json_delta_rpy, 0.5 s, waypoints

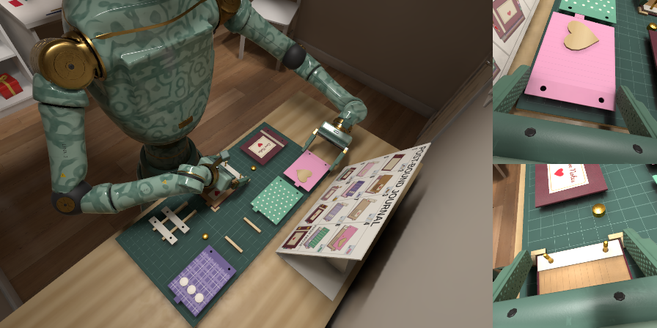R 360 10 36, 0 81 -58, 100 0 0, 110. L 540 255 38, 1 -84 -54, -100 -1 0, 103. Base. Camera 693 -396 780, -34 49 -80, 74 66 9

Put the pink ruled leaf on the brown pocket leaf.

{"right": {"position": {"x": 1.6, "y": -68.7, "z": 27.4}, "rotation": {"roll": 0.0, "pitch": -0.2, "yaw": 0.0}}, "left": {"position": {"x": -40.0, "y": -58.5, "z": 29.8}, "rotation": {"roll": 0.0, "pitch": -0.1, "yaw": 0.0}, "grip": 0.87}}
